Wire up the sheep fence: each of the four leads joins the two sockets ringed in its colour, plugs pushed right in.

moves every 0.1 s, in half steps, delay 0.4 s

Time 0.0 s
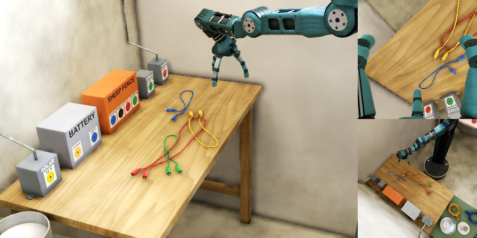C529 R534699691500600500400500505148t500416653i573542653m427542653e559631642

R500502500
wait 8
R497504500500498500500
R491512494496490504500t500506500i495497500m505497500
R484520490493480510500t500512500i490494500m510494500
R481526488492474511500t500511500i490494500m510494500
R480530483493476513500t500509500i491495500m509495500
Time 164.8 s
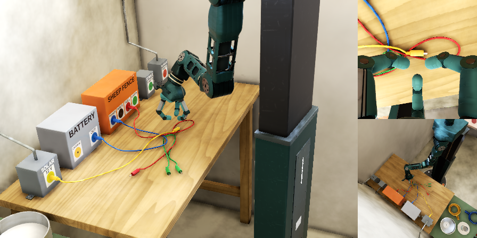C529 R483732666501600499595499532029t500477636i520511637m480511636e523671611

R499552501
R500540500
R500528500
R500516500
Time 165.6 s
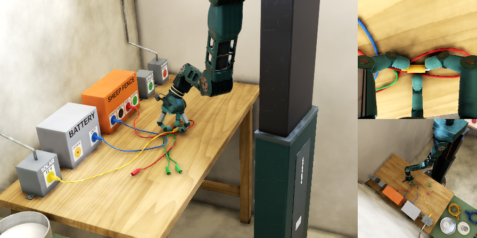C529 R482746666500600500595500531029t500477636i520511637m480511636e522670613

hold
Rt500504500i495497500m504498500
Rt500504500i496497500m504498500
Rt500504500i495497500m504498500
Rt500500499i498499499m501499499
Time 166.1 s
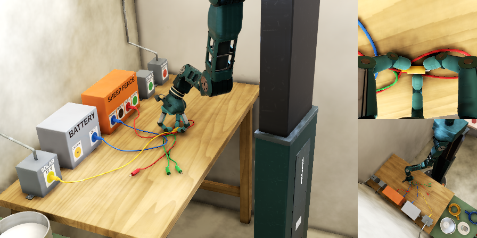C529 R482746666500600500595500531022t500480636i516509637m483510636e522670613

Rt500502498i495497497m505497497
Rt500505497i493496495m508495495
Ri493496495
Rt500503498i494497496m507496496
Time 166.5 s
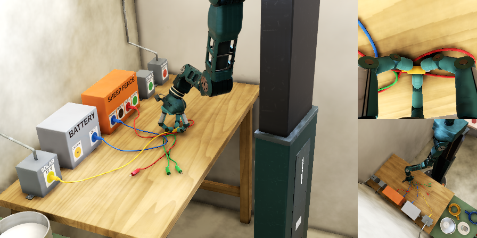C529 R482745666500600500595500531016t500483637i513508638m485509637e522670613

Rt500502499
hold
hold
hold
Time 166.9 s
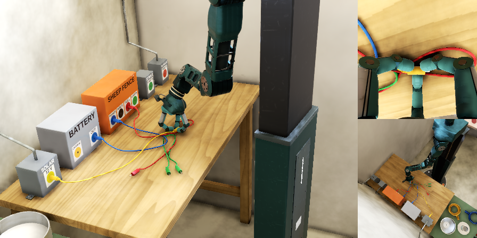C529 R482746666500600500595500531014t500485636i512507637m485509637e522670613

hold
R497492503500498500500
R494482506500494500500
R485480513503482500500
R476484519503470500500
R471490524504464499500
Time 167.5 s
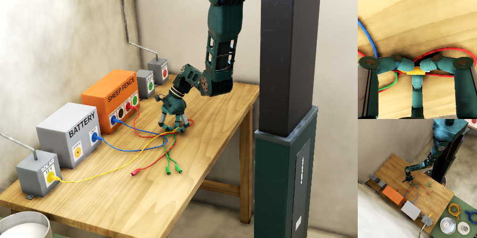C529 R482746666500600500595500531014t500485636i512507637m485509637e522670613

R469498526504462499500
R471502524503462500500
R471502524504464501500
R471502524504464501500
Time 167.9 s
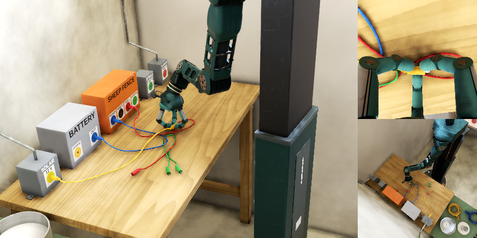C529 R479741669500600502589499546014t500485636i512507637m485509637e519668619

R471504524504464499500
R471508524504464499500
R472516523504466501500
R480522517503476500500
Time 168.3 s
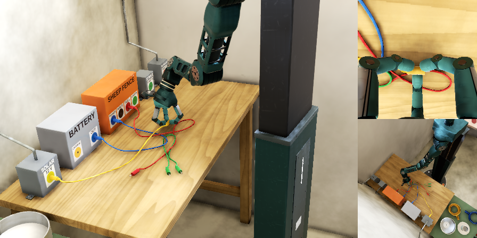C529 R472741675499600505574497568014t500485636i512507637m485509637e513663628

R489524509501488499500
R497516503500496500500t500500499i498499497m505497497
Rt500495500i504502499m499500499
Rt500492501i508505500m495503500
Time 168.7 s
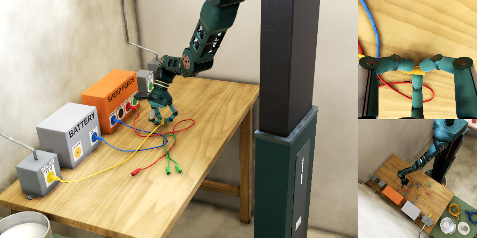C529 R467742679498600508556495583014t500485636i512507637m485509637e507657637

Rt500492501i508505500
R500504500m495503500
Rm498501500
hold
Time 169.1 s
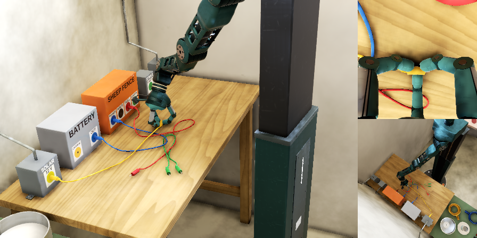C529 R466745680497600508551494586016t500484636i513507636m484509637e503652642

hold
hold
hold
hold
